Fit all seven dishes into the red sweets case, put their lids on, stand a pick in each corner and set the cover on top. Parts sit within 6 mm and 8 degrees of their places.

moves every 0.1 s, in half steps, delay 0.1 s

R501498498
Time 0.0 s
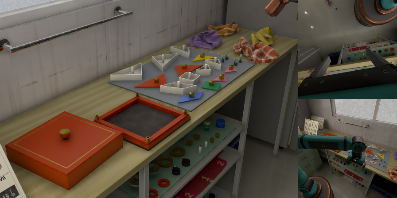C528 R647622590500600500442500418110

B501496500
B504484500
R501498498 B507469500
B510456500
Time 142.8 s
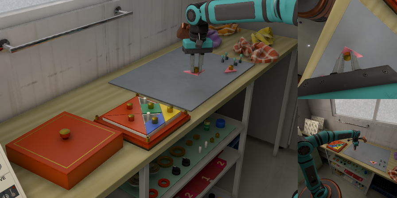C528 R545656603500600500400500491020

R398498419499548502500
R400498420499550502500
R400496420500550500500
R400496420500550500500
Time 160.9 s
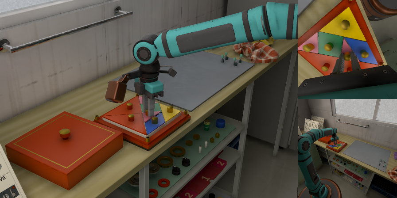C528 R501668538500600500554500416020

hold
hold
R502500501500500500518
hold
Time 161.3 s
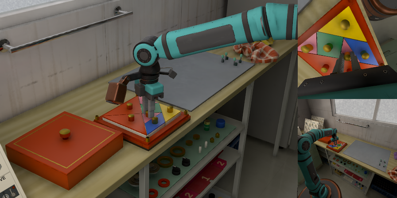C528 R501668538500600500554500416021

hold
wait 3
R501496498
R501488498
R503480499
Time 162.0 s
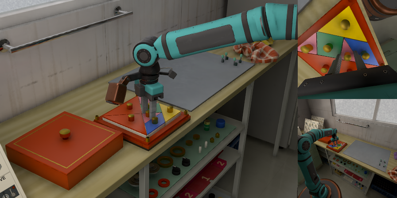C528 R501668538501600500554500416038

R502466501
R504458502
R508454511
R517458523499502502488
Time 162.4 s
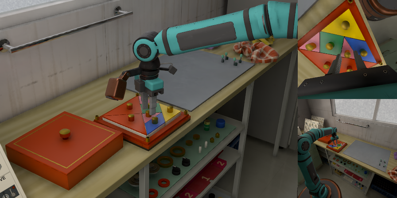C528 R501663538500600500554500416038

R533470549500504500500
R550482573500506500500
R564492597500508500500
R574496613500510500500
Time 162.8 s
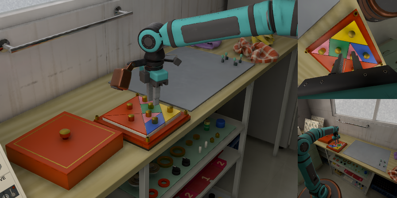C528 R507659549500600500551500414026

R581498621500510500500
R583498625500510500500
R585498626501510498500
R584496628503512499500
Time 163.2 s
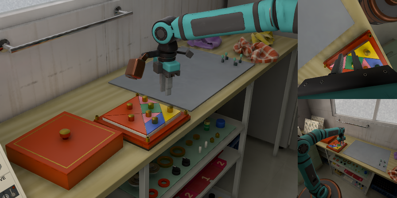C528 R518659566500600499547499412026

R582496627503512499500
R582498627503512499500
R583498625501510498500
R585498626501510498500
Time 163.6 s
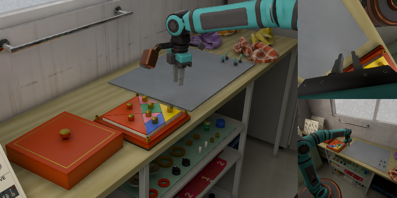C528 R532659589500600499541500409026

R584498628501510498500
R584498628503510499500
R582498627503510499500
R582498627502510501500
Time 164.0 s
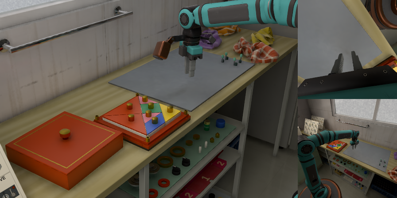C528 R545659609500600500535500406026

R582498627500512500500
R582498627501512498500
R582498627501512498500
R582498627503510499500
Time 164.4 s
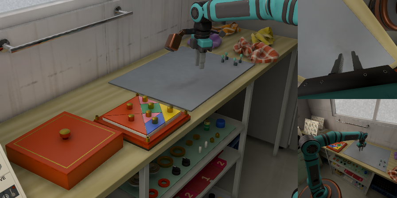C528 R558659630500600499529499404026

R583498625503510499500
R583498625501510498500
R582498624501510498500
R582498624501512498500
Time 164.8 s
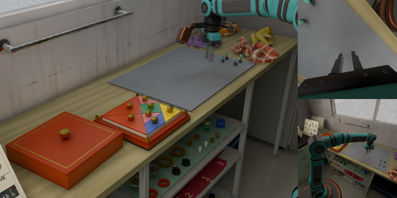C528 R571659651500600499524499403026

R582500624503512499500
R581500621503510499500
R576508614503510499500
R567514601501508498500
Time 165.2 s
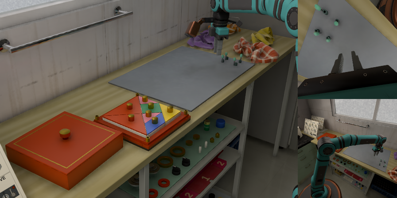C528 R583660671500600500518500402026

R552520577
R534522552500504500500
R518518525
R509514509
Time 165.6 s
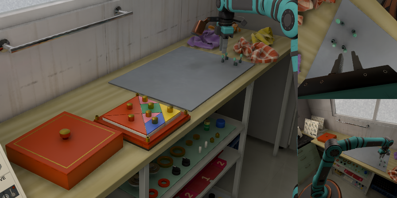C528 R590664681500600499515499401026

R504508502
R503504499
hold
hold
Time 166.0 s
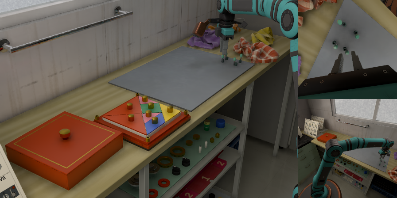C528 R590665682500600499515499401026

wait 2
R499502497
R501508498
R501516498
R501522498
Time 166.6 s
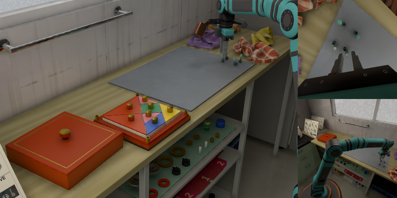C528 R590666682500600499515499401026

R501522498
R501518498
R501512498
R499506497500500500474
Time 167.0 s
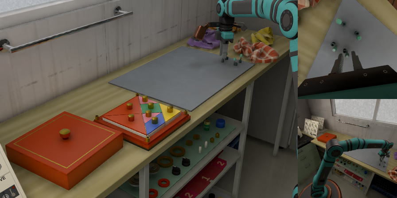C528 R591670682500600499515499401026

R499502497
hold
hold
hold
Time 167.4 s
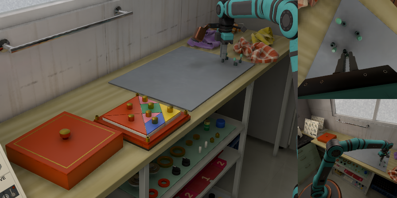C528 R590671682500600499515499401011

hold
R501496498
R501490498
R501480498
R502462496
R498448495
R496434486
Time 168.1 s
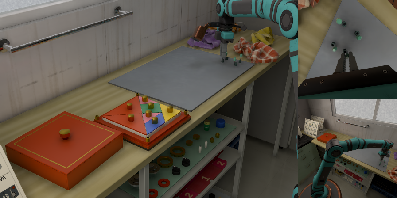C528 R591668682500600499515499401011

R487430473503502499500
R474432446503504499500
R459440420500508500500
R445456394500510500500
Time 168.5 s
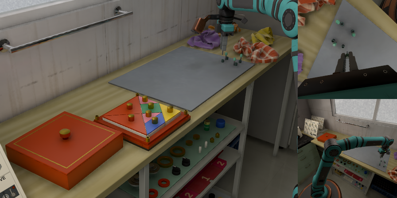C528 R588657677500600500514500401011

R438472377500510500500
R434484368500510500500
R433492365499512502500
R431496364499512502500
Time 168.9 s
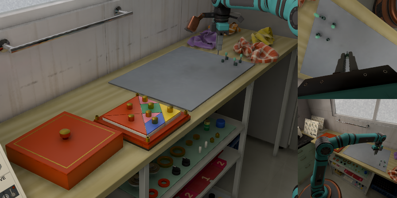C528 R578653658501600500508500400011

R431496364499512502500
R431496364499510502500
R432496363499510502500
R432498363500510500500
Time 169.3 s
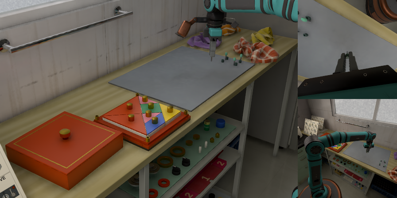C528 R567653637500600500501500400011

R432498363500512500500
R431498364500512500500
R431498364499512502500
R431496364499512502500
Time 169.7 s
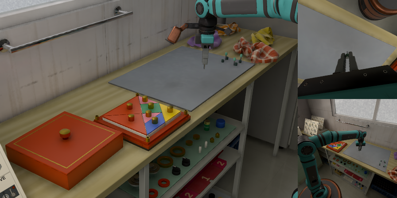C528 R557653615501600501495501400011

R431496364499512502500
R431496364499510502500
R431496364499510502500
R431498364497512501500
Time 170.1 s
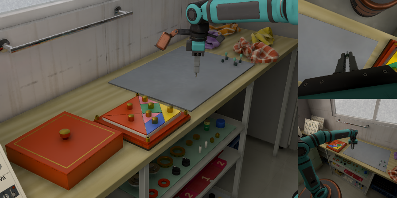C528 R546653593500600501489501401011

R431498364497512501500
R431498364497512501500
R431496364499510502500
R431498364499510502500
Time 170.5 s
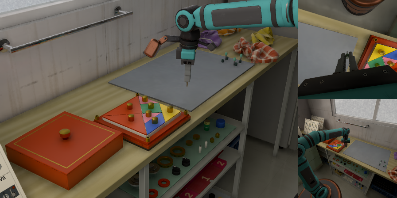C528 R535653572501600500482500402011

R431498364499512502500
R431498364499512502500
R431496364499512502500
R431496364499512502500
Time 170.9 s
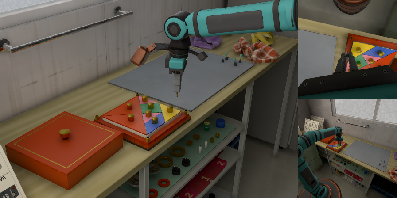C528 R524653550500600500476500403011

R431498364498512499500
R431498364498510499500
R430498366497510501500
R432500367499510502500
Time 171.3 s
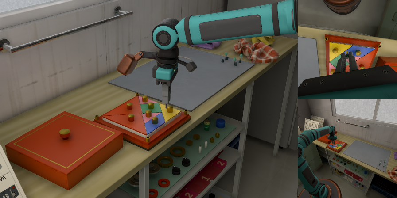C528 R513653529501600500470501405011

R435504373499510502500
R444514392499510502500
R456520416497508501500
R472526445
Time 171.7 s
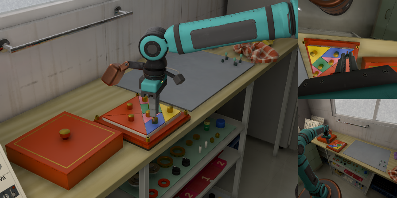C528 R503655509500600501465501406011

R485526469
R494522486
R498516495
R501510498
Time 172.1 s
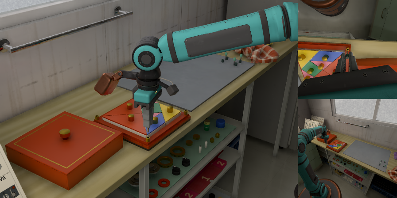C528 R500659504500600500463500407011

R502508501
hold
R502502501
R502500501
